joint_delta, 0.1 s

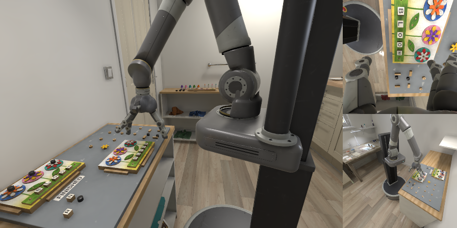R joints 1 12 21 135 -18 37 -2, 416 121 102, 4 1 -100, 95 32 4, 152, tips 0 -89 177, 30 122 159, 0 87 179, -30 124 157. Torso joints 726. Base. Camera -38 593 401, 52 -79 -32, -84 -54 -5

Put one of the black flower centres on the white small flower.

R555494496508517483399481t500510499i500503498m500489499r500500501 B500500500
